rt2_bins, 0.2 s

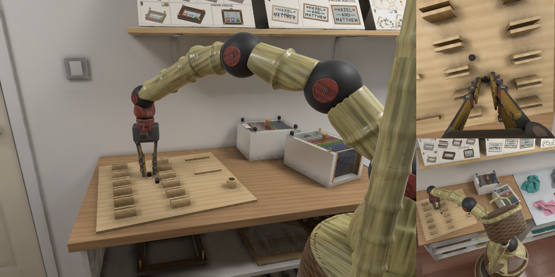R 736 319 36, 0 0 -100, 33 94 0, 24. Base. Camera -204 584 487, 83 -46 -32, -48 -87 0

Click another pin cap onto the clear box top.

0 128 128 127 128 128 128 209 128 128 128
